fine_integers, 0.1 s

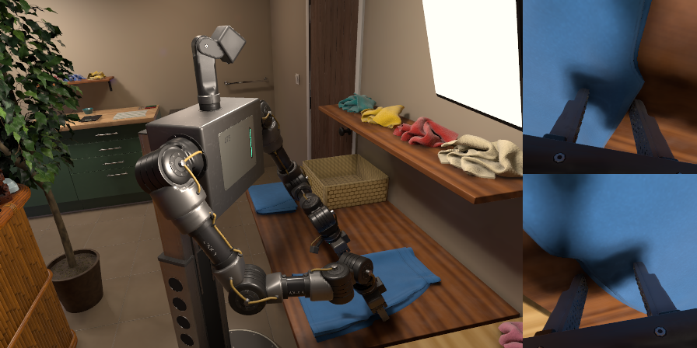R 563 2 18, 34 31 -89, -55 83 8, 52. L 431 199 18, 42 19 -89, -55 83 -9, 47. Base. Camera 593 -838 822, -39 83 -40, 91 40 -6
56272,178,1839,-7565,25912,2973,5192,43128,19907,1760,-7956,25427,754,4652,0,0,0

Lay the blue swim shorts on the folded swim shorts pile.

56141,394,1825,-7564,25918,2969,4491,43280,19759,1646,-7954,25433,755,3850,2,0,-4
